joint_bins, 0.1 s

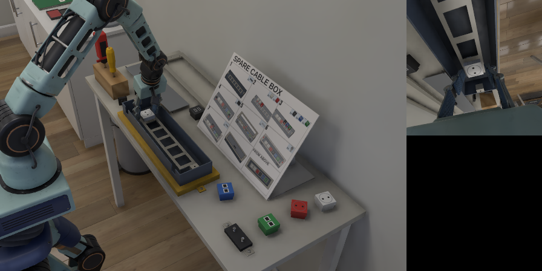R joints -8 44 20 106 12 25 -80, 466 291 63, -1 34 -94, -100 -2 0, 58. Torso joints 385. Base. Camera 18 -889 974, 39 67 -64, 87 -50 0

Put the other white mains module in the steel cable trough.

128 126 128 128 128 130 129 107 128 128 128 128
